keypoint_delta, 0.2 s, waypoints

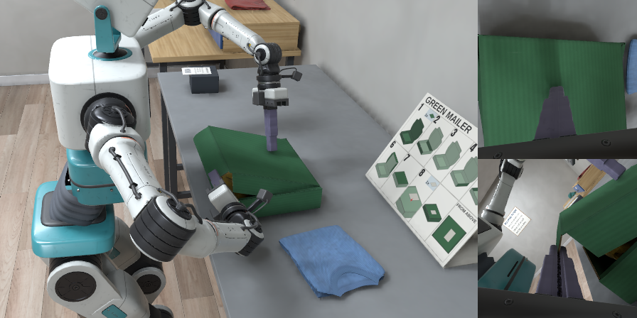R -37 699 1115, -29 2 96, 52 84 14, 2. L 118 707 1298, 9 94 -33, 41 -33 -85, 0. Base. Camera 824, 2 50 87, 100 -3 0

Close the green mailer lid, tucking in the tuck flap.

R502506501496501498507503501 L500501500502498496498501504 B500500500
